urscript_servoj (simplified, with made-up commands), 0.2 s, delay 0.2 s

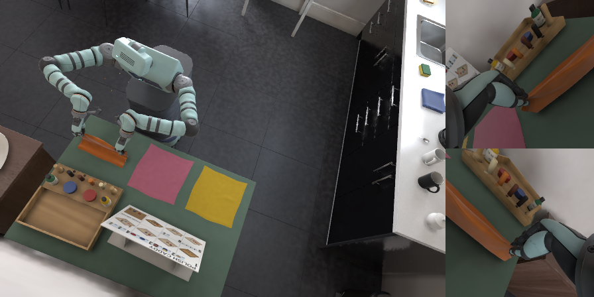R joints 118 63 -68 107 101 -102 102, 635 -114 880, 2 0 -100, 100 1 2, 0, tips 14 31 105, 18 40 105, 3 37 105. L joints 119 61 -68 107 101 -104 106, 632 103 880, 2 0 -100, -100 -2 -2, 0, tips 12 -32 106, 18 -44 106, 3 -39 106. Torso joints 49. Base. Camera 1064 553 2214, -45 1 -89, -35 92 19
right: servoj([2.0549, 1.1034, -1.1834, 1.8588, 1.7636, -1.7848, 1.7773])
right: rq_move(255)
right: set_thumb([0.014, 0.031, 0.105])
right: set_index([0.018, 0.040, 0.105])
right: set_middle([0.003, 0.037, 0.105])
left: servoj([2.0689, 1.0715, -1.1917, 1.8613, 1.7630, -1.8219, 1.8521])
left: rq_move(255)
left: set_thumb([0.012, -0.032, 0.106])
left: set_index([0.018, -0.044, 0.106])
left: set_middle([0.003, -0.039, 0.106])
set_torso([0.049])
set_base([0.000, 0.000, 0.0000])

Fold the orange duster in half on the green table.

right: servoj([2.0290, 1.1320, -1.2004, 1.9641, 1.7410, -1.7814, 1.8540])
right: set_thumb([0.016, 0.061, 0.091])
right: set_index([0.015, 0.021, 0.095])
right: set_middle([0.005, 0.029, 0.100])
left: servoj([2.0445, 1.0970, -1.2114, 1.9621, 1.7415, -1.8188, 1.9282])
left: set_thumb([0.016, -0.065, 0.090])
left: set_index([0.016, -0.023, 0.096])
left: set_middle([0.005, -0.029, 0.100])
set_base([0.000, 0.000, 0.0002])
